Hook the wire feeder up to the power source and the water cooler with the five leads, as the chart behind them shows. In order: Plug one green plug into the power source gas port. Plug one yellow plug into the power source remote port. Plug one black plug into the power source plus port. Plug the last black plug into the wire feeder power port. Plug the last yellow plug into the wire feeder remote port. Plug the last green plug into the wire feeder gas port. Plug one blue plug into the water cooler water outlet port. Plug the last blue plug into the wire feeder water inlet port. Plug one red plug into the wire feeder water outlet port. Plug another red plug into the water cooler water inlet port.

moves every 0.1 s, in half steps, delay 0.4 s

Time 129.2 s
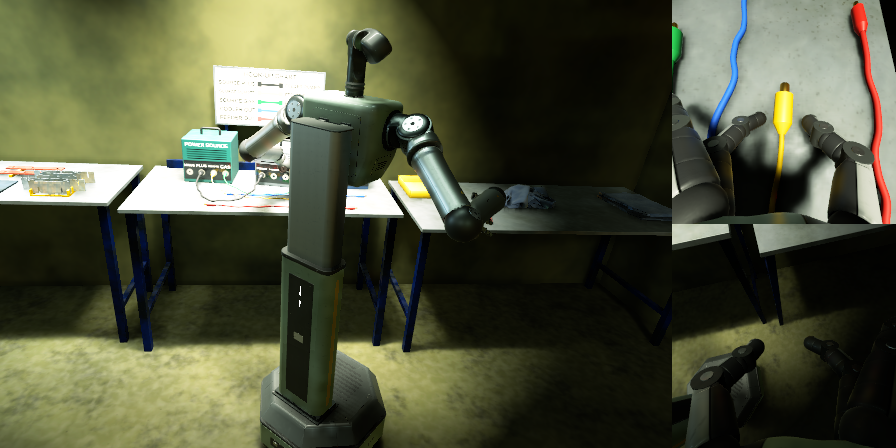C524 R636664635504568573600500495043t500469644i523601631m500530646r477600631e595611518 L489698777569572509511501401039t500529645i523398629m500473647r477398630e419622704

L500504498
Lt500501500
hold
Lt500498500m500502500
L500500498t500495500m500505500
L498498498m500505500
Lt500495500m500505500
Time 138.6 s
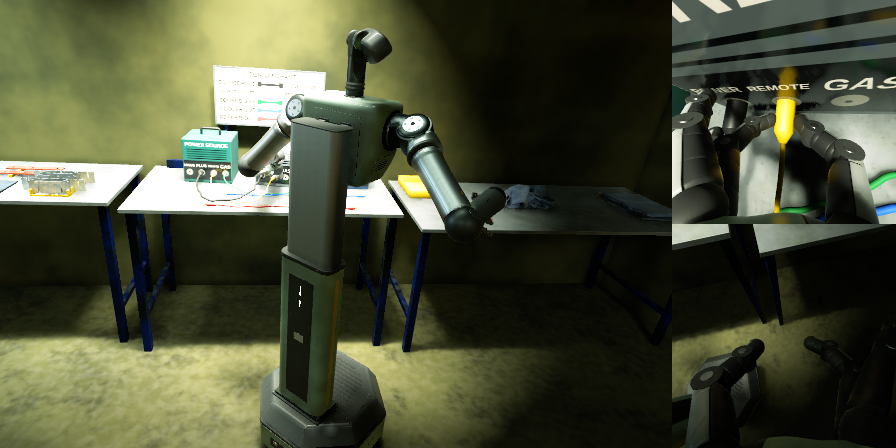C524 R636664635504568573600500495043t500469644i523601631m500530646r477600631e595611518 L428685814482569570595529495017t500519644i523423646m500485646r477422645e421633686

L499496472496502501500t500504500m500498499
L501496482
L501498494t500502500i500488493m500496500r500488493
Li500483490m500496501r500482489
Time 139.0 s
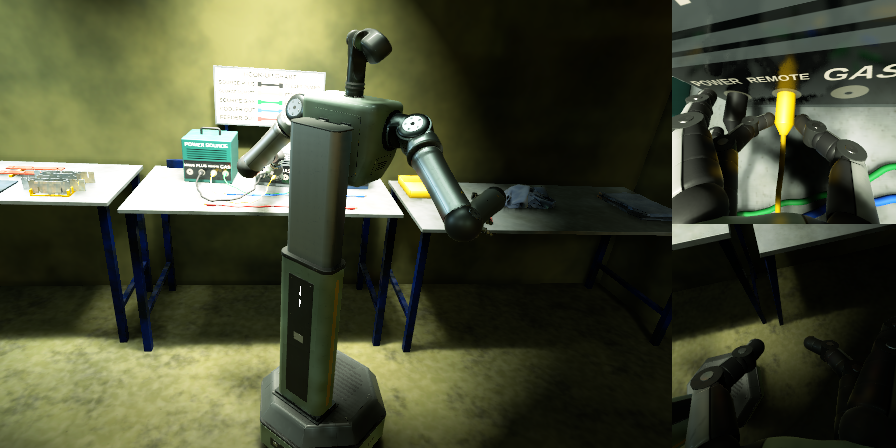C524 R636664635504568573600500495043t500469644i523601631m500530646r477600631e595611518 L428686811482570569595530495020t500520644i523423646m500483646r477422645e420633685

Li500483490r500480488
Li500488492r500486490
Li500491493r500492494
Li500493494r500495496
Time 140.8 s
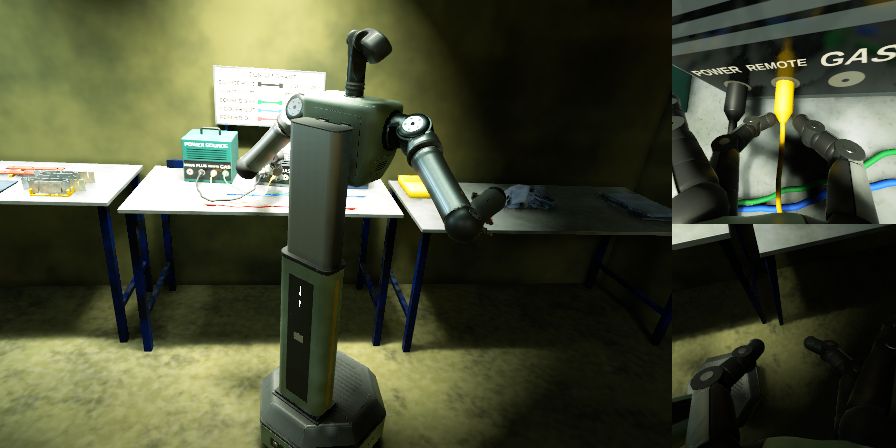C524 R636664635504568573600500495043t500469644i523601631m500530646r477600631e595611518 L428685809482571568595530494015t500518644i523398629m500485647r477397629e420634682

Lt500495500
Lt500495498m500508497
Lt500489494i500506505m500518492r500503503
Lt500488494m500520491r500507506
Lt500487494i500506505m500520492r500508506
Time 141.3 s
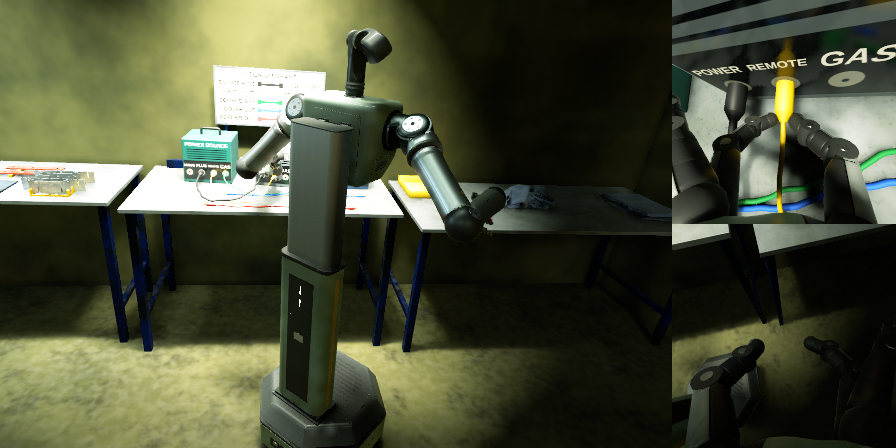C524 R636664635504568573600500495043t500469644i523601631m500530646r477600631e595611518 L428685808482571568595530493010t500513646i523398629m500485647r477397629e420634682

Lt500487494i500506505m500520491r500507506
Li500506505m500521490r500506505
Lt500485493i500507505m500523488r500507504
Lm500524488r500505504
Lt500484492m500525487
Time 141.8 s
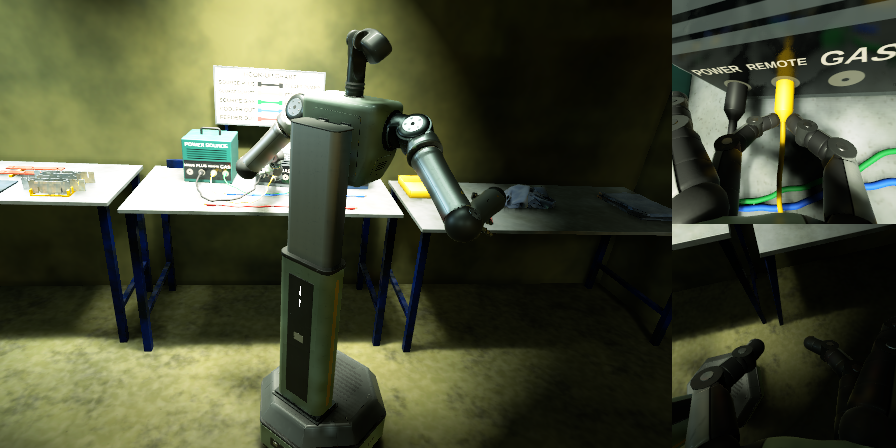C524 R636664635504568573600500495043t500469644i523601631m500530646r477600631e595611518 L428685808482571568595530494006t500511644i523404634m500488646r477405635e420634682

Lt500482491i500503502m500527485
Lt500480489i500504502m500530482
L501498504t500477487m500534479
L501498508t500475486m500537476
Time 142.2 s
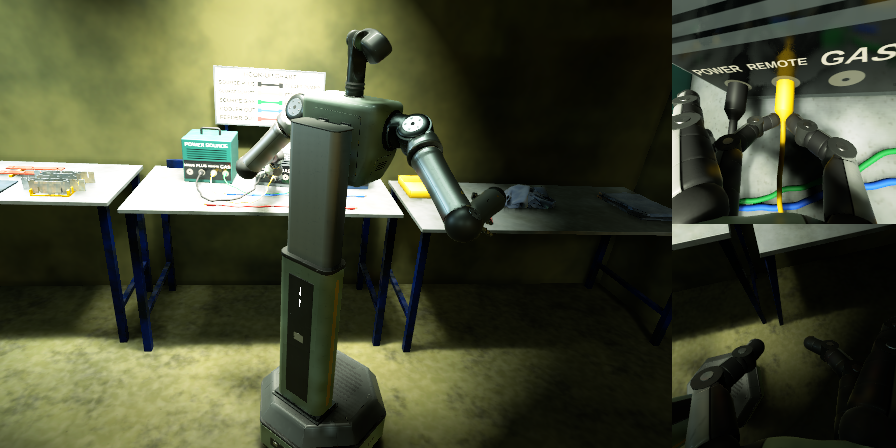C524 R636664635504568573600500495043t500469644i523601631m500530646r477600631e595611518 L428685808482571568595530494005t500511644i523412640m500489646r477413642e420634682

L502496514t500475485i500503502m500538475
L501496520i500504502
L502496522
R501500504
hold
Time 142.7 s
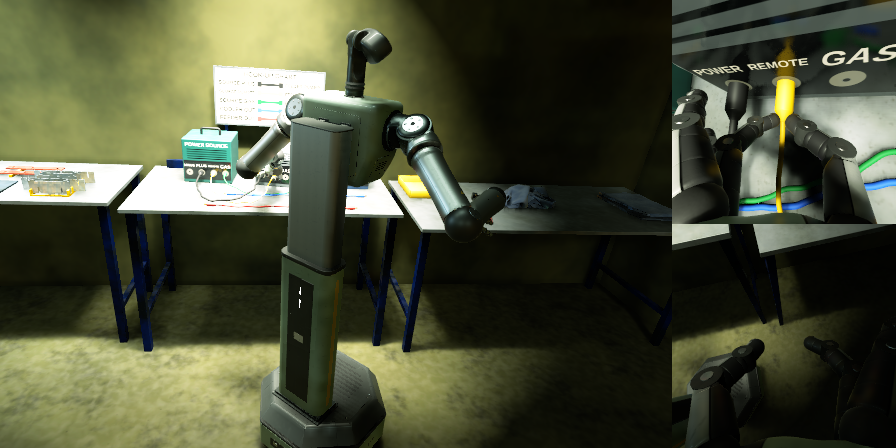C524 R636664634504568573600500495043t500469644i523601631m500530646r477600631e595611518 L428685808482572567595530494004t500510644i523416642m500488646r477413642e420634683

Li500502501
hold
L502496512
L501496496
L500496488e491496481
L500498490e492496489
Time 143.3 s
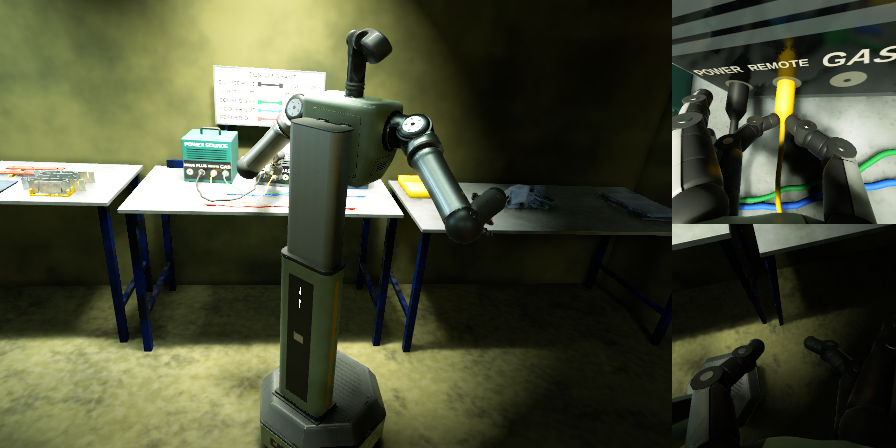C524 R636664634504568573600500495043t500469644i523601631m500530646r477600631e595611518 L428685808481572567595530494004t500510644i523420644m500488646r477413642e420634684

Le495498497
hold
hold
L502498498t500479488i500498499m500533479r500496497
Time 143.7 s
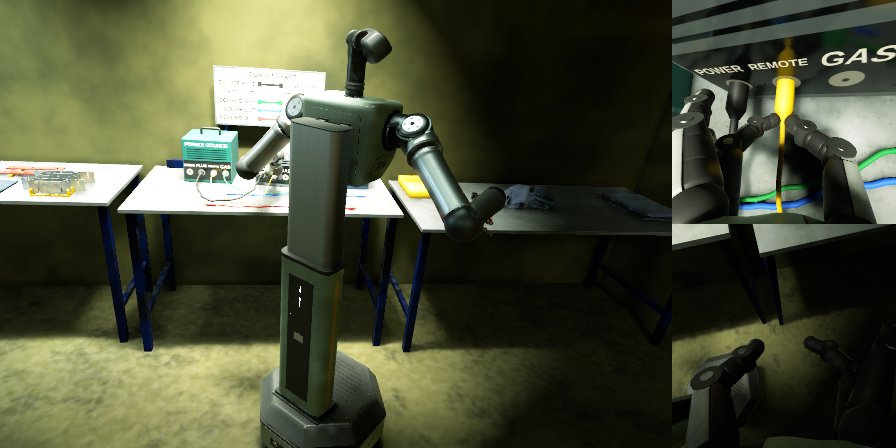C524 R636664635504568573600500495043t500469644i523601631m500530646r477600631e595611518 L428685808482571568595530494003t500510644i523421645m500489646r477413642e419633682

L502498502t500494496i500489494m500515491
Lt500513500i500486492m500492499r500490493
Lt500519501i500482487m500483501r500483487
L500500500t500521502i500485489m500480502r500485488
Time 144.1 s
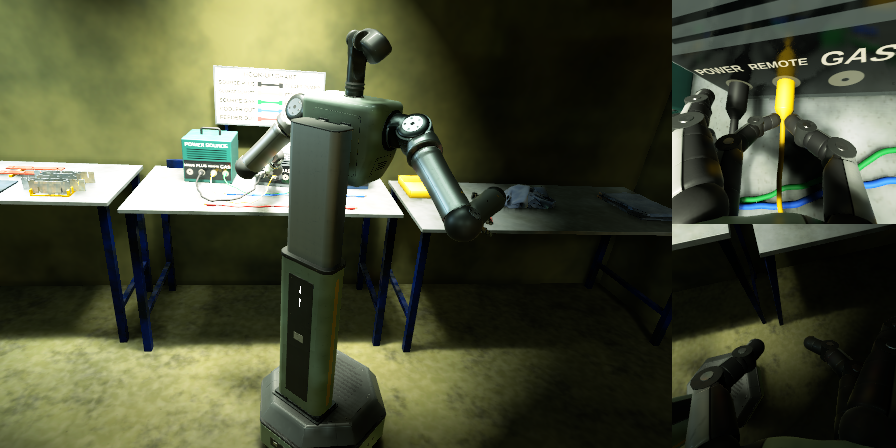C524 R636664635504568573600500495043t500469644i523601631m500530646r477600631e595611518 L428685808482571568595530494003t500510644i523421645m500489646r477413642e419633682

Lt500513501m500487502r500492493
Lt500506500m500495500r500496496
L499492496t500501500i500499499r500496496
L506470487m500501500r500497498
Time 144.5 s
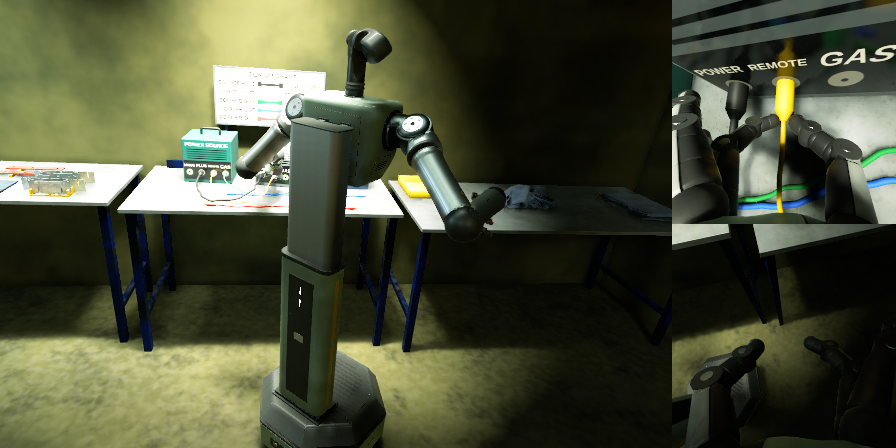C524 R636664635504568573600500495043t500469644i523601631m500530646r477600631e595611518 L428685808482571568595530494024t500521644i523405635m500480646r477403634e419633682

L520450476502498498500i500499499
L556452481504496497500r500497497e509510490
L589468489505492495500r500498498e515510508
L609484494505490495500e517508519
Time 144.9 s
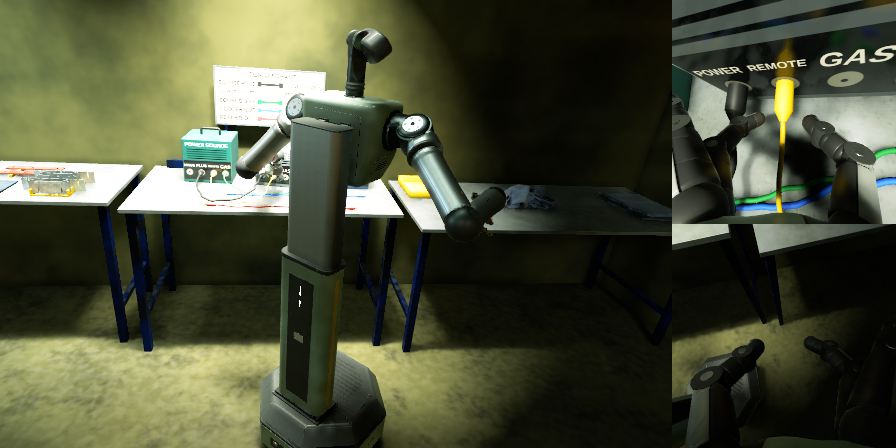C524 R636664635504568573600500495043t500469644i523601631m500530646r477600631e595611518 L428684808482571568595530493041t500530645i523398630m500472646r477401632e419634681

L611496496505488495500e513502528
L611498496507488495500e507492541
L607498494507490495500e505484554
L608500492507490495500e509478567
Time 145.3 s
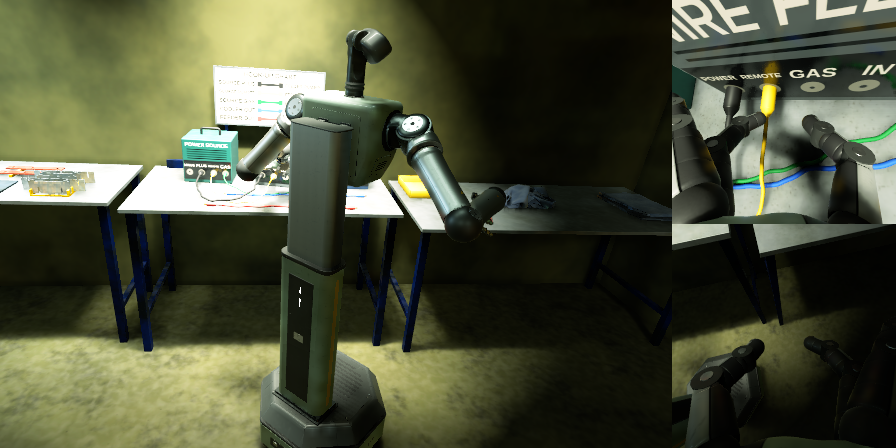C524 R636664634504568573600500495043t500469644i523601631m500530646r477600631e595611518 L442675805482570569596527499040t500529645i523399631m500472647r477398629e422636682

L608500492507490493500e517476578
L609502494507490493500
L607506494507490495500
L602524491505492495500
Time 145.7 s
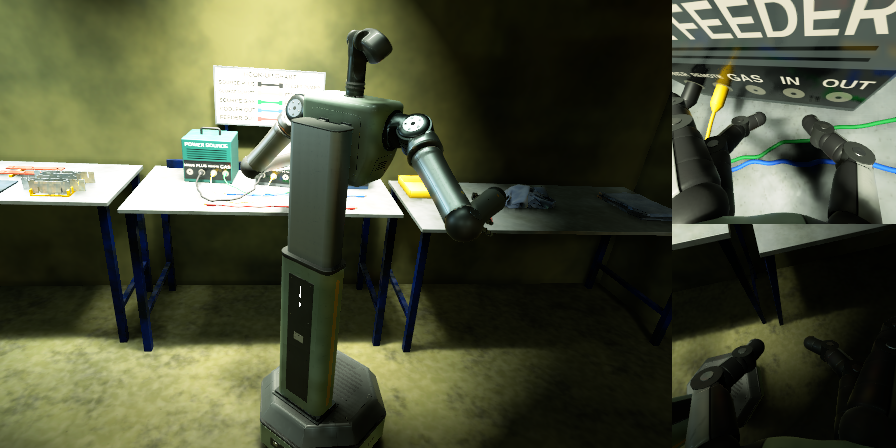C524 R636664635504568573600500495043t500469644i523601631m500530646r477600631e595611518 L464675804479568571597524507040t500529645i523399631m500473647r477397629e423634689

L590538491503492495500
L554528493
L519510495502500498500
hold
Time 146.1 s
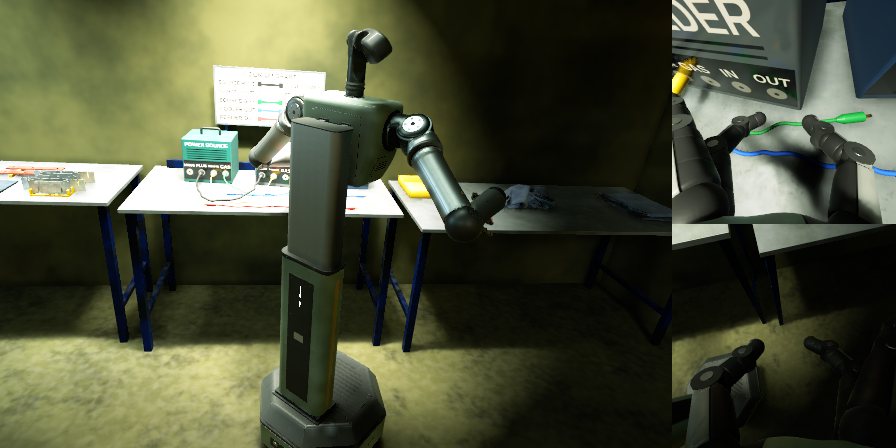C524 R636664635504568573600500495043t500469644i523601631m500530646r477600631e595611518 L490676803475564573597518517040t500529645i523399631m500473647r477397629e433627712

hold
hold
L500500500
hold
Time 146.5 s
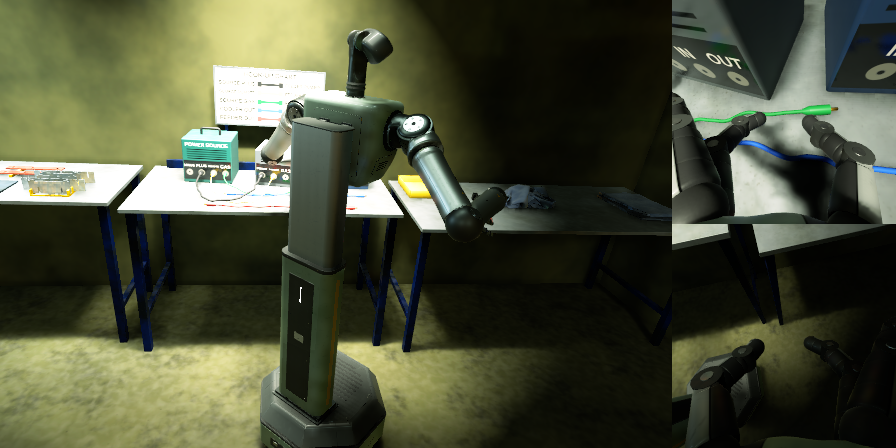C524 R636664635504568573600500495043t500469644i523601631m500530646r477600631e595611518 L500681802474563573597516520040t500529645i523399631m500473647r477397629e439627717

L498500500
hold
hold
L500500498
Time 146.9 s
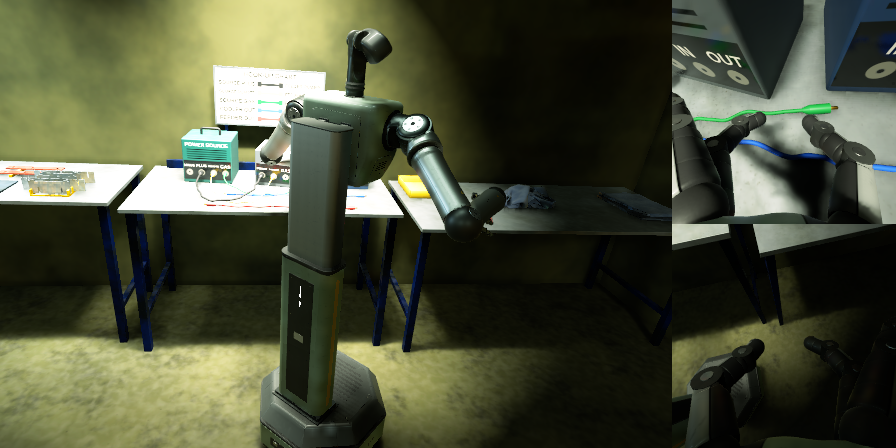C524 R636664635504568573600500495043t500469644i523601631m500530646r477600631e595611518 L500681802475564573597515520040t500529645i523399631m500473647r477397629e439627717

hold
L500508514
L499524541
L498538559
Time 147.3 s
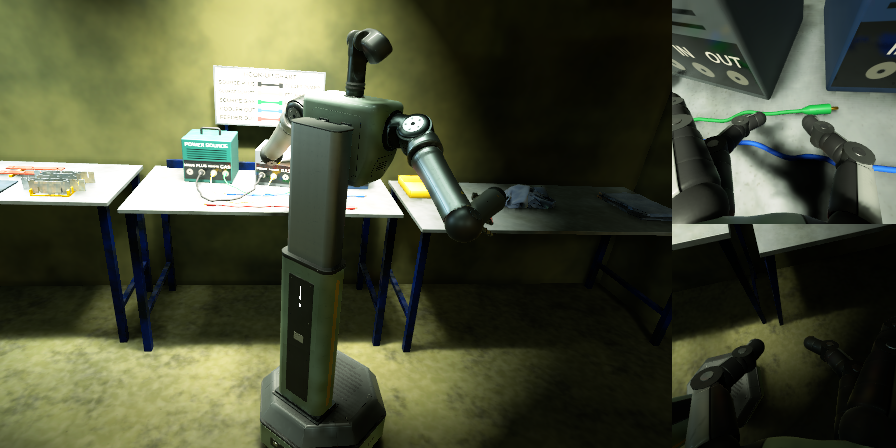C524 R636664635504568573600500495043t500469644i523601631m500530646r477600631e595611518 L500682802475564573597516520040t500529645i523399631m500473647r477397629e439628716

L497542565
L498538549500502500500
L498530525
L498526502
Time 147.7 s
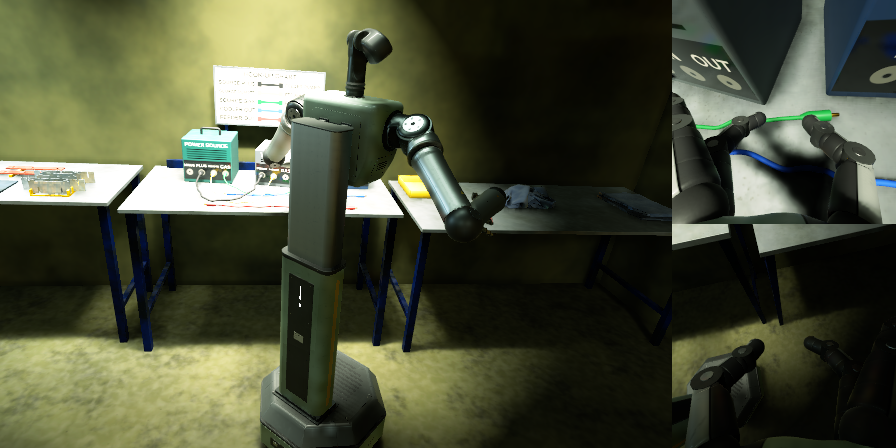C524 R636664635504568573600500495043t500469644i523601631m500530646r477600631e595611518 L500685808474564573597516520040t500529645i523399630m500473647r477397629e442630716

L500522490
L502516477
L502510465
L505508455e490506488
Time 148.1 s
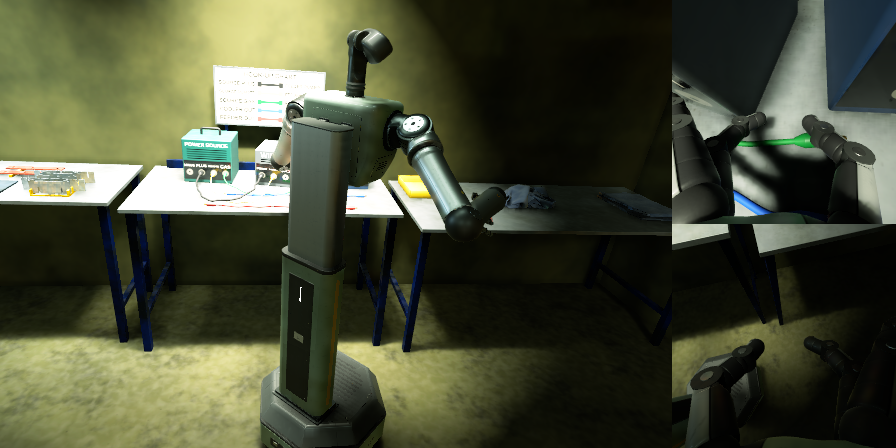C524 R636664635504568573600500495043t500469644i523601631m500530646r477600631e595611518 L500694817475564573597516520040t500529645i523399630m500473647r477397629e450633716

L504508453e490504489
L502496463
L497472482t500502501
L502446489498504500500
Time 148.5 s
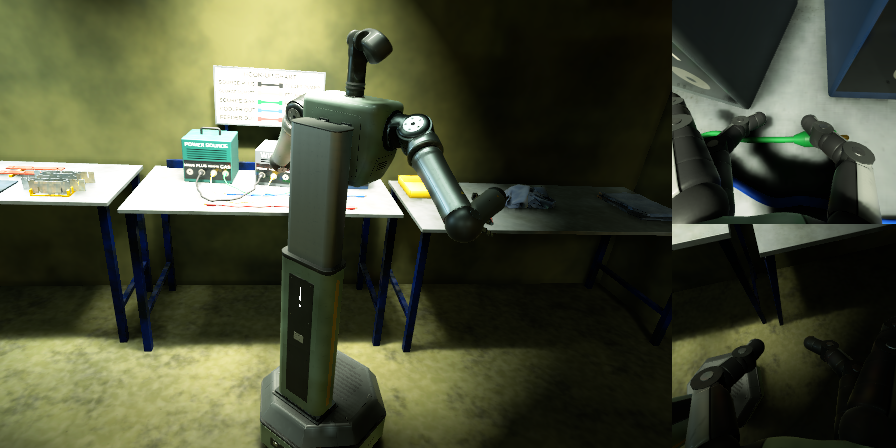C524 R636664634504568573600500495043t500469644i523601631m500530646r477600631e595611518 L501695812475563573597515520039t500528645i523399630m500473647r477397629e449634715

L509426480493514495500t500501500
L513436467488524492500
L516458463488530490500t500499500
L516480463486530490500
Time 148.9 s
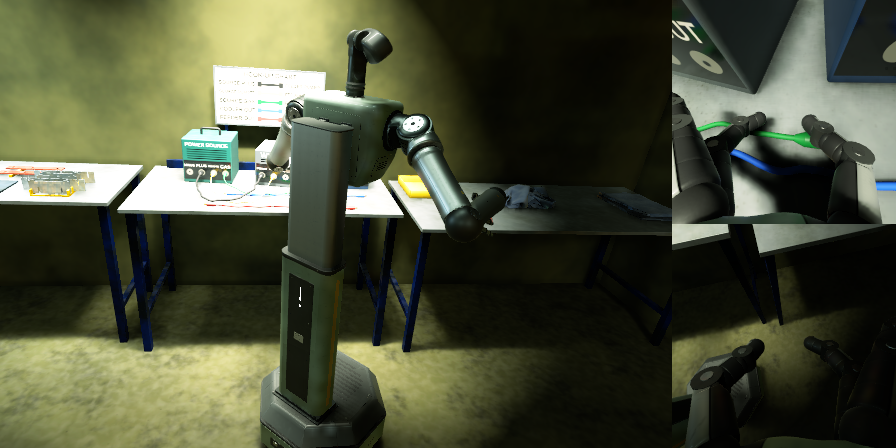C524 R636664635504568573600500495043t500469644i523601631m500530646r477600631e595611518 L502690806476564573597515518040t500530645i523399630m500473647r477397629e445633714

L516488463486530490500
L514490463488530488500e553560406
L514490463488532488500e583558413
L509492470488524492500e583540438
